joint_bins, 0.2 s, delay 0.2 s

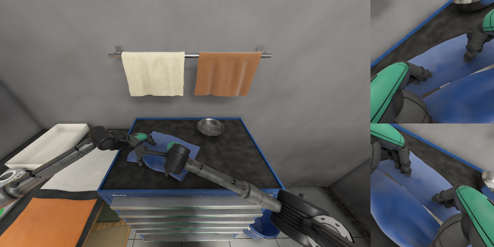R joints 39 16 -64 113 5 -90 76, 422 67 129, 9 21 -97, 99 -8 7, 96, tips 15 -12 123, 21 104 125, 4 106 126, -13 106 122, -28 103 103. L joints 28 57 -37 117 52 -57 30, 465 170 128, -2 -20 -98, -95 30 -4, 96, tips 15 12 123, 21 -104 125, 4 -106 125, -12 -107 122, -28 -103 103. Torso joints 359. Base. Head 0 36. Camera 101 0 578, 79 0 -61, 0 -100 0

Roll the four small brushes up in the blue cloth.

128 127 130 126 130 128 128 255 128 128 128 128 128 128 128 128 128 128 128 128 128 128 128 130 126 127 125 129 126 127 255 128 128 128 128 128 128 128 128 128 128 128 128 128 128 128 128 128 128 128 128 128
